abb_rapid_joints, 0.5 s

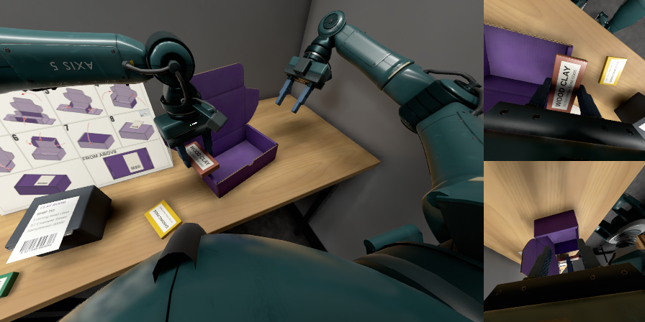R joints 87 49 -69 65 121 -108 -86, 498 -279 158, -26 58 -77, -92 -39 2, 50. L joints 110 16 -99 100 -71 83 -75, 400 3 115, 0 0 -100, -41 91 0, 50. Torso joints 322. Base. Head -16 48. Camera 105 -22 399, 65 -19 -74, -28 -96 0
T_ROB_R: MoveAbsJ [86.5,49.2,-69.2,65.2,121.5,-108.3,-86.1], vmax, fine, tool0;
T_ROB_R: g_MoveTo 49.9;
T_ROB_L: MoveAbsJ [110.4,16.0,-99.3,99.7,-70.9,83.5,-74.8], vmax, fine, tool0;
T_ROB_L: g_MoveTo 49.7;
Set_torso [322.4];
Set_base [0.0,0.0,0.0];
Set_head [-16.4,47.6];

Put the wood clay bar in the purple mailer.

T_ROB_R: MoveAbsJ [86.5,49.2,-69.2,65.3,121.5,-108.2,-86.1], vmax, fine, tool0;
T_ROB_L: MoveAbsJ [108.2,3.1,-99.2,82.7,-70.9,84.2,-78.5], vmax, fine, tool0;
T_ROB_L: g_MoveTo 46.9;
Set_base [0.0,0.1,0.0];
